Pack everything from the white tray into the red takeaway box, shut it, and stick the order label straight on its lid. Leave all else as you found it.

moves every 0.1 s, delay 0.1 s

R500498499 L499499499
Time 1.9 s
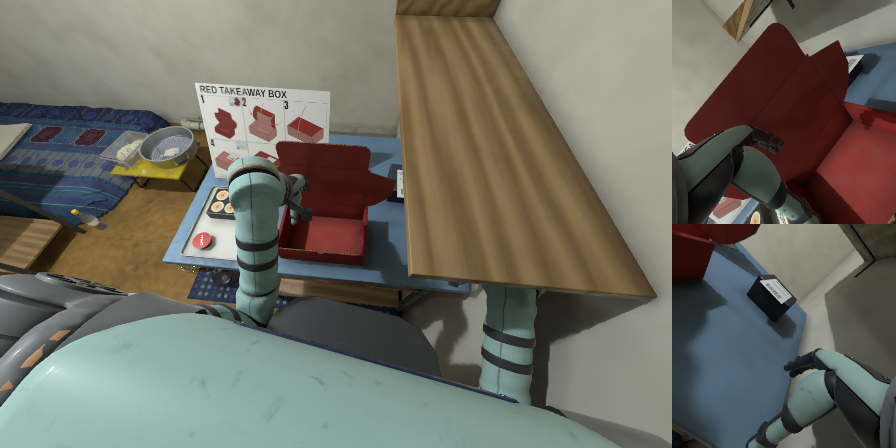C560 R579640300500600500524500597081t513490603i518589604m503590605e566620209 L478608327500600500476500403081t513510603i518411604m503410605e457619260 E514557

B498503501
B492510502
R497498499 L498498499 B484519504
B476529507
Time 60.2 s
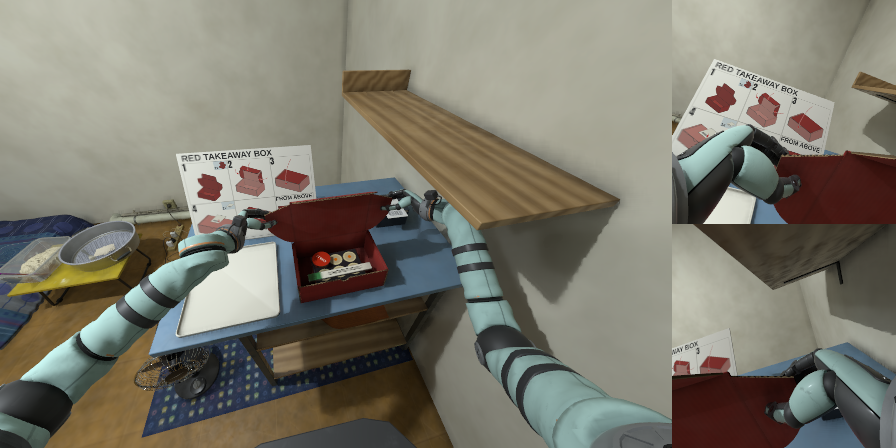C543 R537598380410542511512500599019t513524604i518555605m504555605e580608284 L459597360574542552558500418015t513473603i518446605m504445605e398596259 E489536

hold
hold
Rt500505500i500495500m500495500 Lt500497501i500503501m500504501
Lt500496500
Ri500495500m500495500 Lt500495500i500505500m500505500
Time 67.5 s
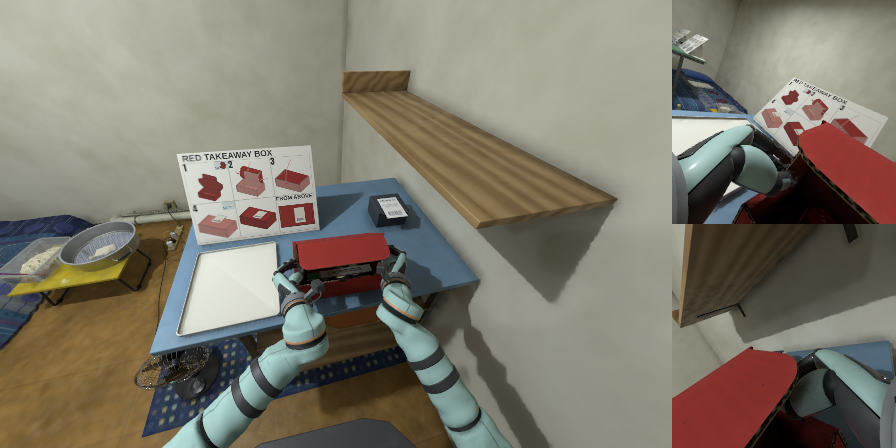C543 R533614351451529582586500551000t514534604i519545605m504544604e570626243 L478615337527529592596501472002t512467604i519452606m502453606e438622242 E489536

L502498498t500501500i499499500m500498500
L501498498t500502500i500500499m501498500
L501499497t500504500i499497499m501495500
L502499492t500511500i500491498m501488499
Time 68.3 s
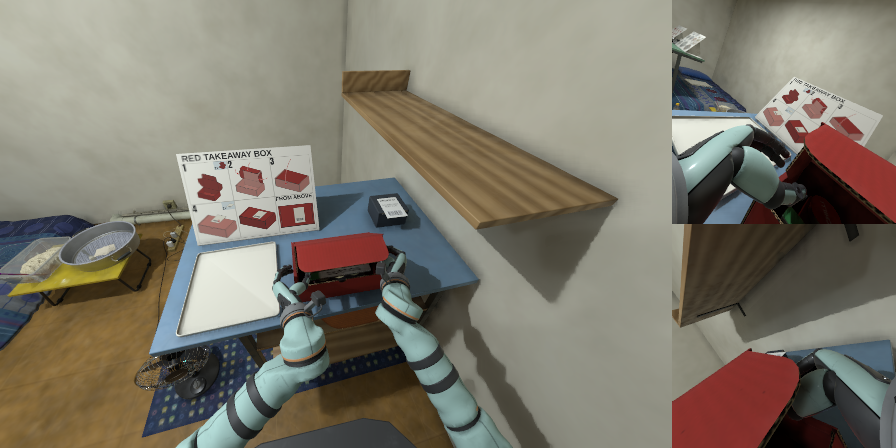C543 R533615351451529582586500551000t514533604i518544605m505544605e570626243 L479614330530530591595500469042t513487605i517430604m504435605e437624237 E489536

L484485491494511506500t500519499i500486501m500482500
L479482495493513507500t500515498m500485500e471496499
L478481495492513507500t500508499e477497496
L479480495492513508500i500497499e477495499
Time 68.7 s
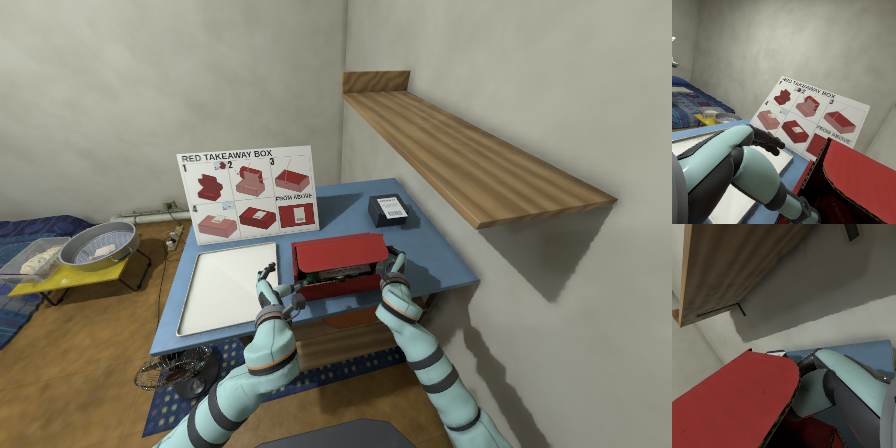C543 R533615351451529582586500551000t514533604i518544605m505544604e570626243 L473609325541542581588504453081t513508604i517414605m504414605e428623234 E489536

L479481496492513508500e474491505
Rt498525487m499493496 L484481498492513507500e476490512
L490481502492513507500
L498482506492513507500
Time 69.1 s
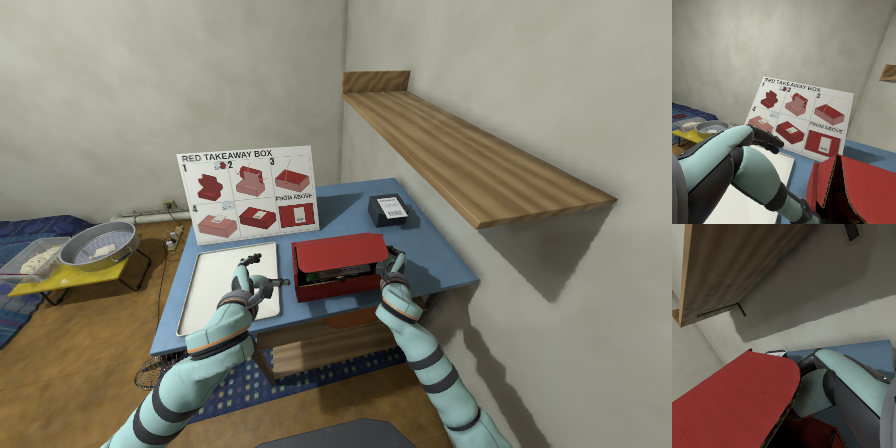C543 R533615351451529582586500551000t513533604i518544605m504544604e570626243 L466601324550556566576507436081t513510603i517412604m504412605e417620236 E489536

L504482509492514507500
L507482511492514508500
L507482512492513508500
L507482512492513507500e499479534
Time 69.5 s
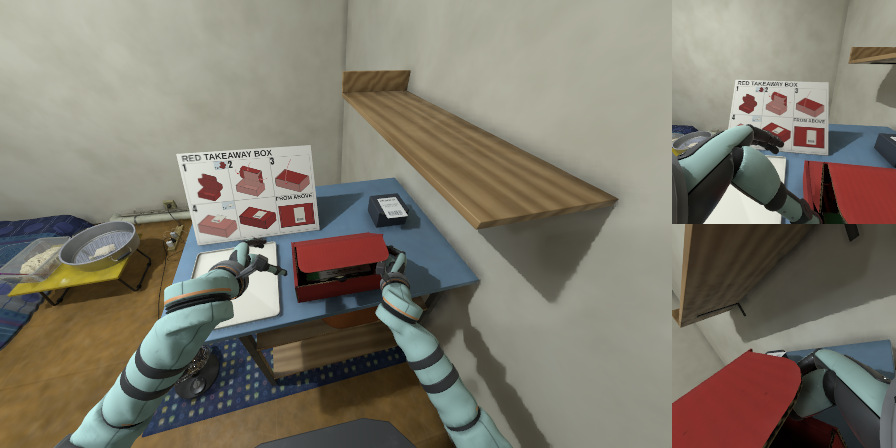C543 R533615351451528582586500551000t513533604i518544605m503544604e570626243 L467594328554570547560506421081t513510603i517411604m504412605e415614248 E489536

L508482512492513507500
L515485512492513507500
L524489514492513507500
L533495515494511506500
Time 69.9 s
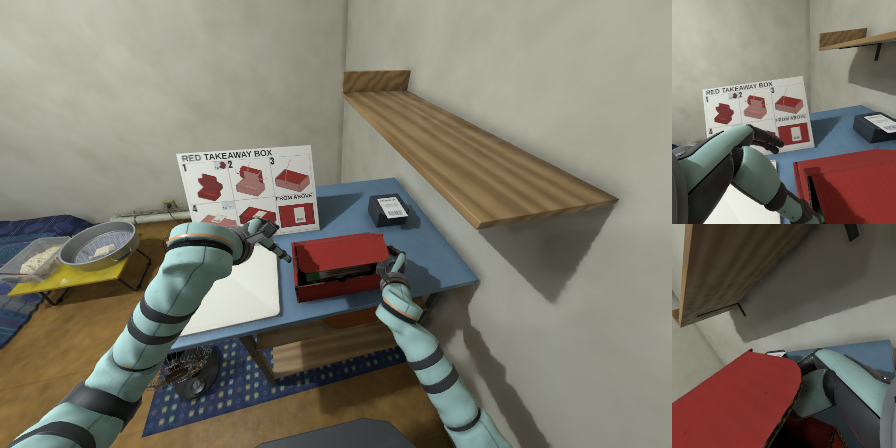C543 R533615351451529582586500551000t513533604i518544605m503544604e570626243 L473588333553580526543501410081t513510603i517411604m504412605e416605263 E489536

L540501514495508504500
L543505513496507503500
L541507512497506503500e521484519
L530512507498504502500e512490510
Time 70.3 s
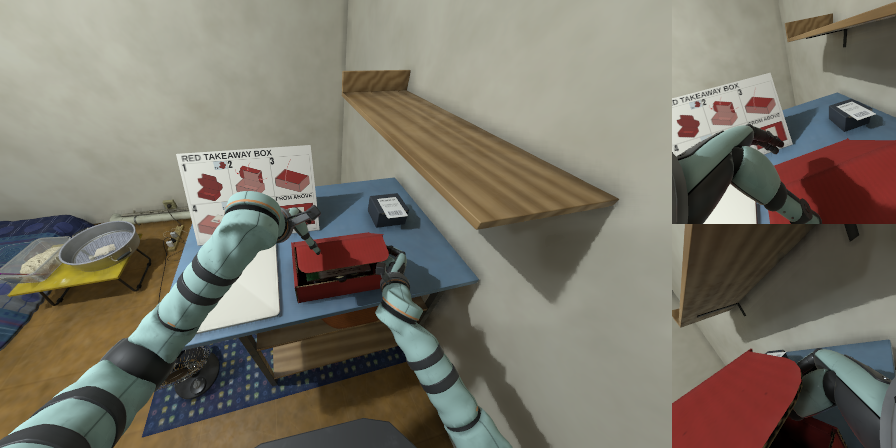C543 R533615351451528582586500551000t513533604i518544605m503544604e570626243 L490589339550586513530496405081t513510603i517411604m504412605e426597275 E489536

L516519501499502501500
L506521496
L501519495
L500511497
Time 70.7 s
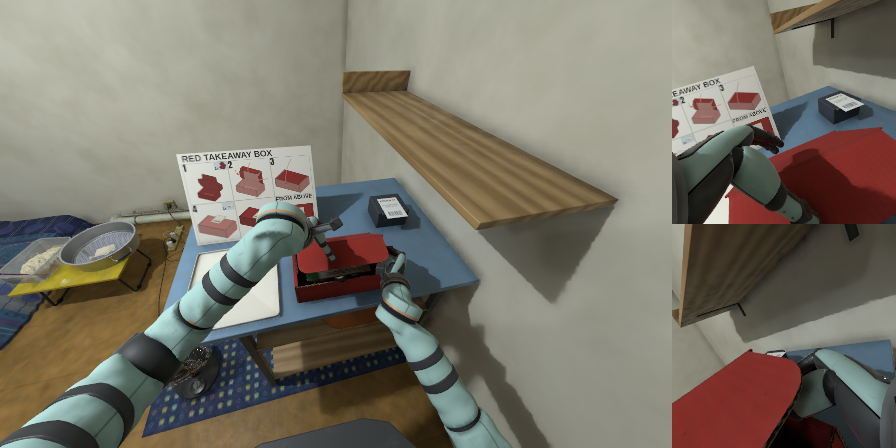C543 R533615351451528582586500551000t513533604i518544605m503544604e570626243 L497598340549587510528495404081t513510603i517411604m504412605e430597276 E489536

L500503498
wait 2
R499500499t499522490i498484492m501494498
R499500498t499509496i499493497m501498499
R499500497t500499500i500501500m500501500
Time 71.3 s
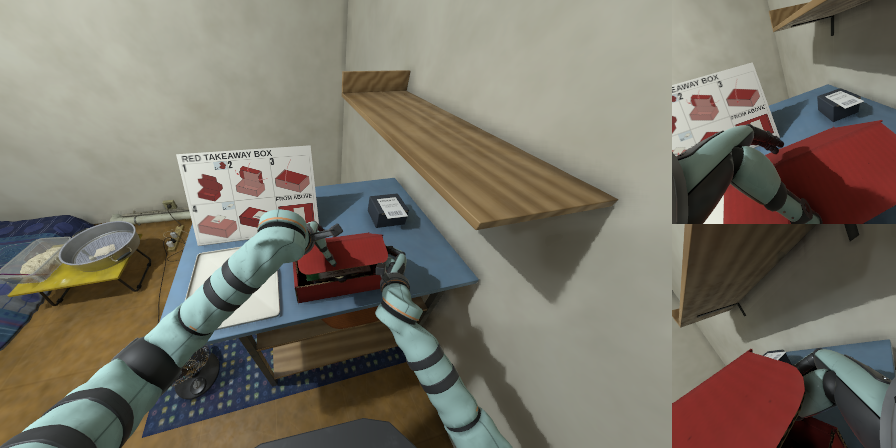C543 R533615351451528582586500551000t513533604i518544605m503544604e570626243 L497600339549587510528495404081t513510603i517411604m504412605e429598274 E489536

R500500497t500499500
R500500497t500499500i500501500m499502500 Lt500499500
R500499496t500498500i500501500
R501499491t500496500i500504500m500505500
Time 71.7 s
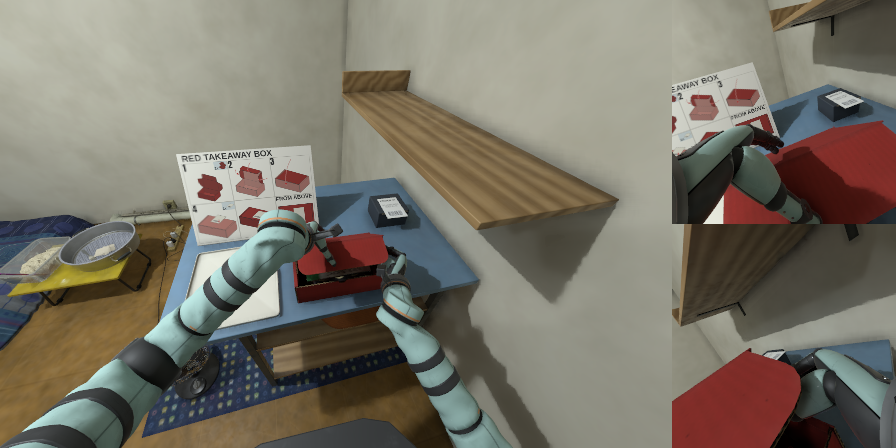C543 R533615350450529582586500552002t513531604i518546606m503546605e570626242 L497600339549587510528495404081t513510603i517411604m504412605e429598274 E489536

R503499485500500499500t499490500i500513500m500510500
R507497480500500498500i500511499m501510500
R514496480501499497500e518497484
R527493492502498492500i500502500e534493494
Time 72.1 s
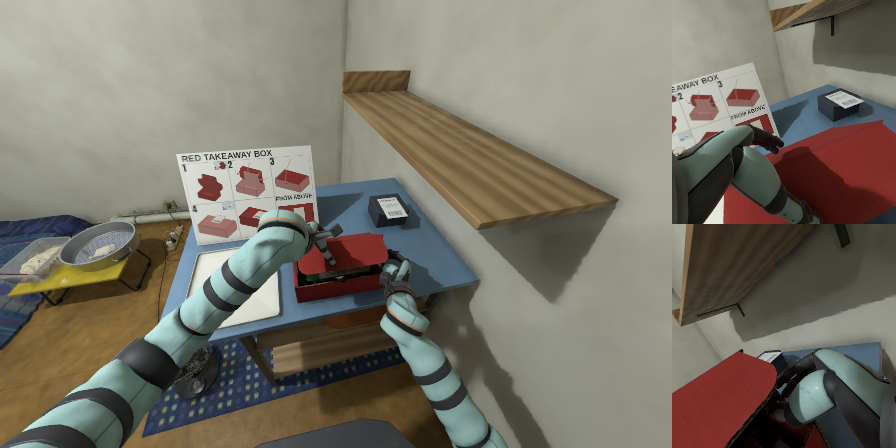C543 R534615345451530582586500552016t513525604i518554606m502553605e572626236 L497600339549587510528495404081t513510603i517411604m504412605e429598274 E489536

R538490504502497486500e543488505
R537490510502496484500e543485510 Lt499499499
R529492513503496484500e536485512
R518494514503496483500m500501500e526487516 L499501499502500501500t500498499
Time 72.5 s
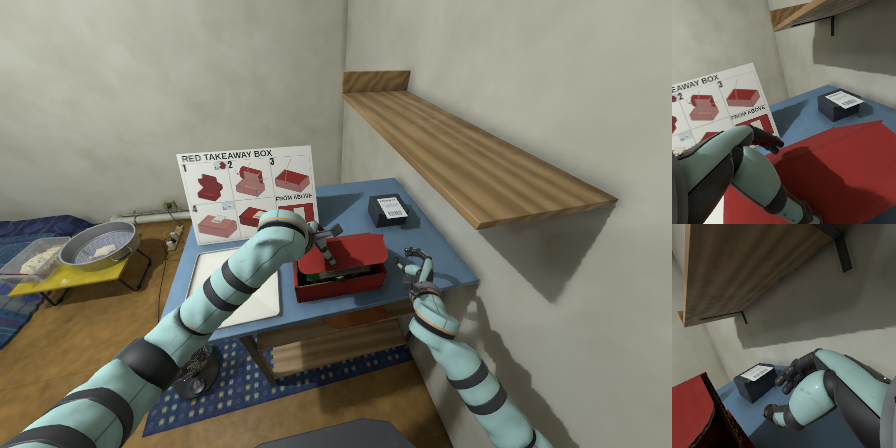C543 R547612344453535581582485555024t512521604i518559605m503557605e589621237 L497600339549587510528495404081t513510603i517411604m504412605e429598274 E489536

R508495515503496483500e519489519 L498503499505499501500t500497500
R504497516503497483500e515490520 L498504499506499501500t500496501
R504497516502497483500 L498504500505499501500t500496501
R503497516502496483500 L498506501505499501500
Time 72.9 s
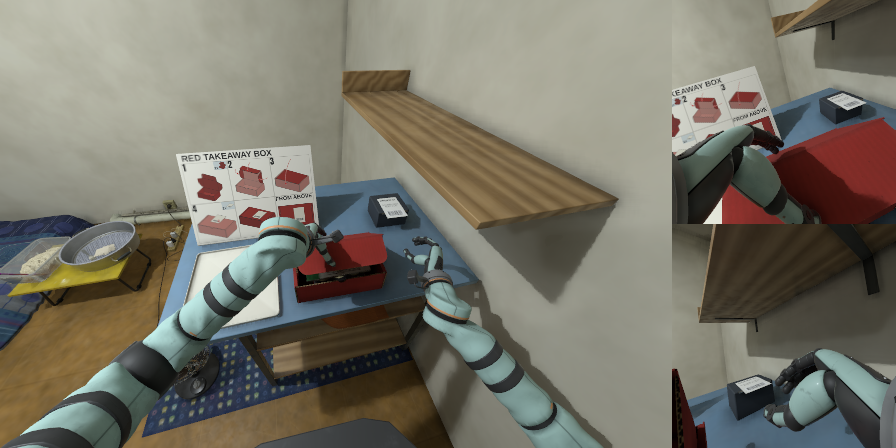C543 R555611352459544580570460559025t512521604i518558605m503558605e599616244 L497601339547587515529501404081t513508602i517411604m504412605e428600273 E489536

R503497516503496483500 L498508502504500501500t499497501
R504497516503496484500 L497510503503500500500
R503497515502496484500 L497511504503500500500
R503497515502496483500e512485519 L498510505t498498500
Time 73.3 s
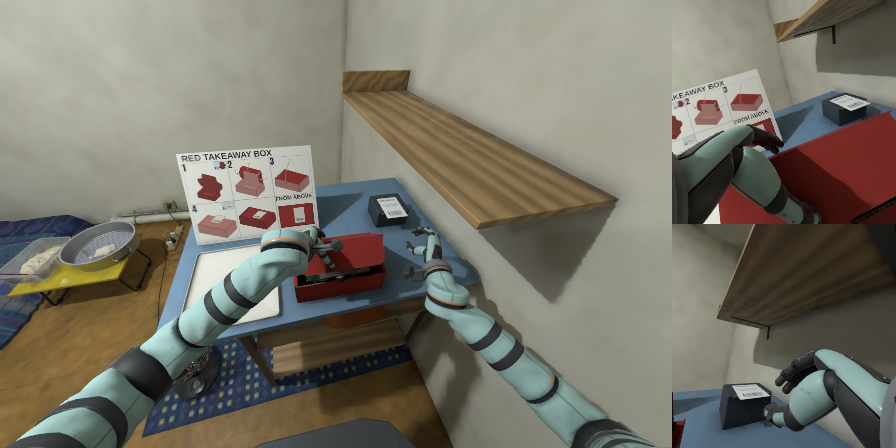C543 R557611359466551579554442560025t512521604i518558605m503558605e604611252 L496605341546586520529507405081t514507603i517411604m504412605e427601271 E489536

R503497516503496483500e511484520 L498509506t498500501i500499500m500501500
R503497516502496484500 L497508507t498499501i500502500m500503500
R503497516502496483500 L497506507499500500500
R503498516503496483500 L498506507i500503501m500503500
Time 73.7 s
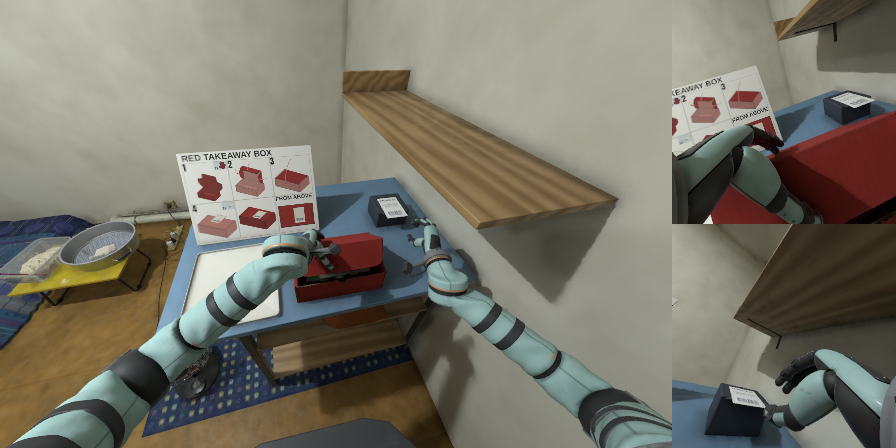C543 R558610366474555580536429561025t512521604i518558605m503558605e608604260 L496609343546586522529508405081t514509603i517411604m504412605e426601271 E489536

R502500516502496484500 L498505506499500499500t499493502i500503501m500504500
R500503518502496485500 L498503504i500503502
R498507520502497485500e496492520
R496512522502497485500e492494521
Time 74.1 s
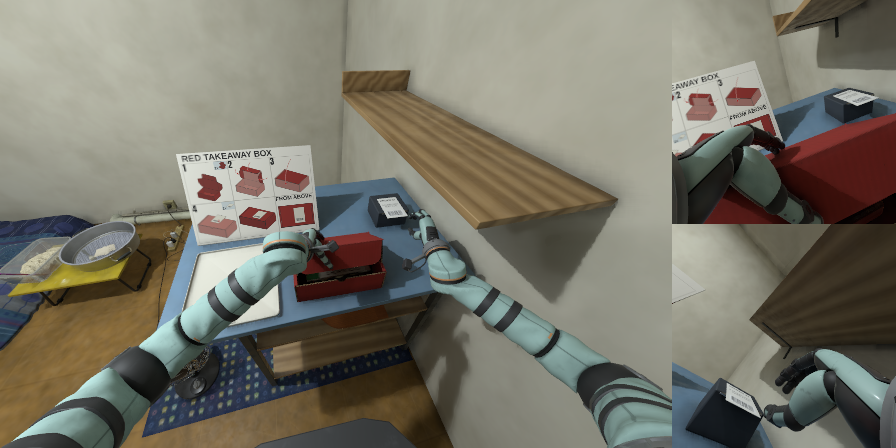C543 R560611375485557581511420559025t512521604i518558605m503558605e609600267 L495611347547586520529506405081t514510603i517415605m504414605e426601272 E489536

R495515523502497486500 L499501500499499500500t499496502i501500500m499503501
R494514519501497488500 Lt500497501i500498500
R495510514501498491500 Lt500498501m498502501
R497505508501499495500 Lt500498501i500498500
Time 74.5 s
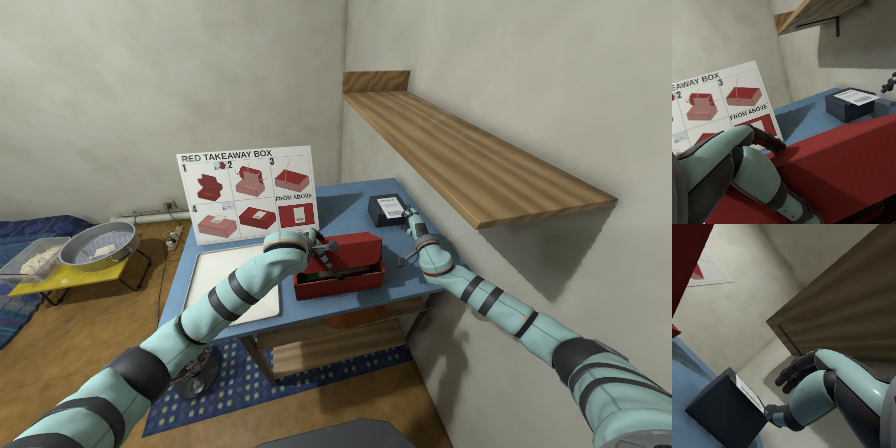C543 R559618385493557582491418556025t512521604i518558605m503558605e605599276 L495612347547586520530506405081t513511603i518415606m505412605e426601271 E489536

hold
Li500498499
Lt500497501
Li500498500
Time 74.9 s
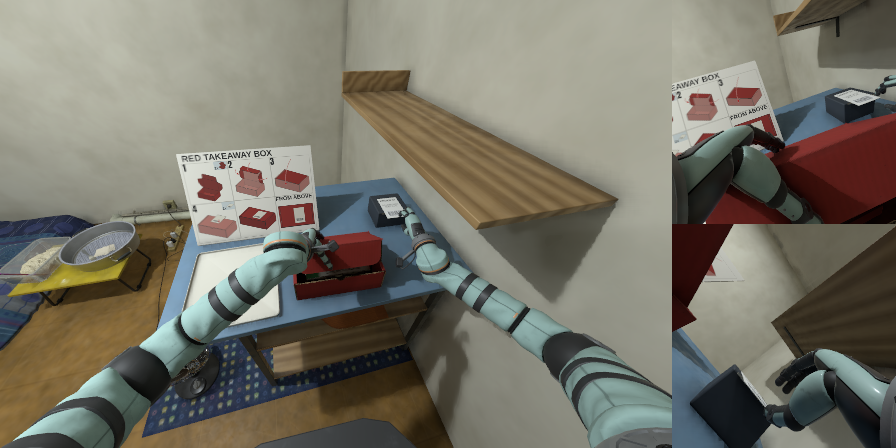C543 R558620387495557582486418556025t512521604i518558605m503558605e603599277 L495612347547586520530506405081t514512603i518414605m504412605e426601271 E489536

Lt500498501
R499497499
hold
hold
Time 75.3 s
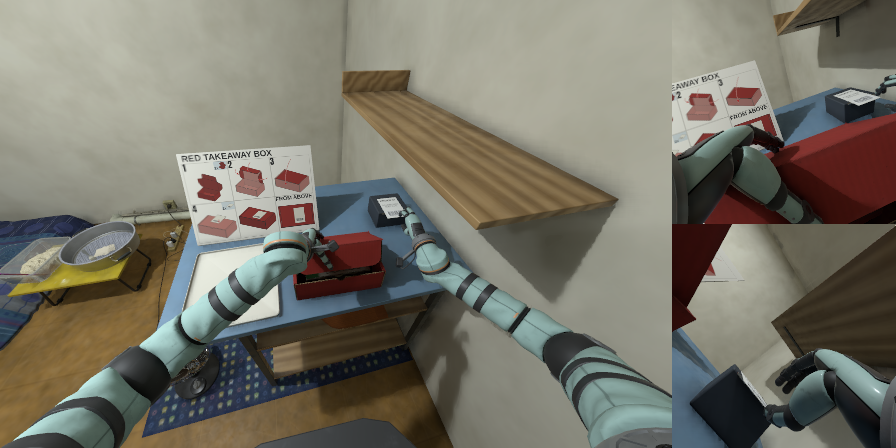C543 R558619387495557582487418556025t512521604i518558605m503558605e603599277 L495612347547586520530506405081t514514602i518412605m504412605e426601271 E489536

R499498500
hold
hold
L500502499501500500500
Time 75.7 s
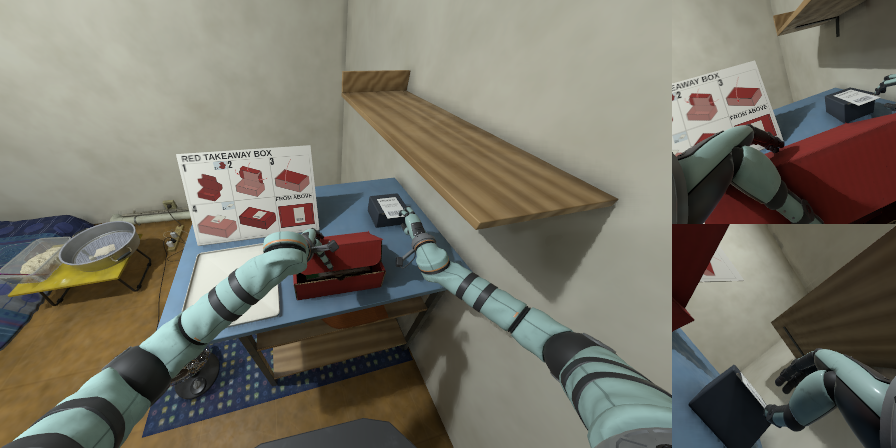C543 R558619387495557582487418556025t512521604i518558605m503558605e603599277 L495612347547586520530506405081t514514602i518412605m504412605e426601271 E489536

L500504499502501501500
L500505499503501501500m499503500
L500505500503500500500
L501505501503500500500
